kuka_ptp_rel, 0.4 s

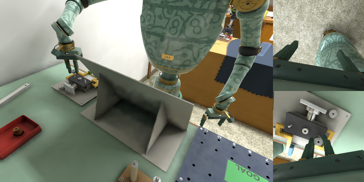R joints 31 76 -48 108 96 -87 -152, 366 -431 888, 1 0 -100, 46 -89 0, 24. L joints -33 25 -12 87 30 -52 57, 79 333 587, 0 0 -100, 51 -86 0, 110. Torso joints 382. Base. Camera 818 139 1277, -72 -32 -61, -44 90 4

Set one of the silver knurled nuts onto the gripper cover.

R: PTP_REL {A1 -0.26, A2 -0.86, A3 -0.19, A4 -0.99, A5 -0.81, A6 0.44, A7 -0.47}
R: GRIP(0.1)
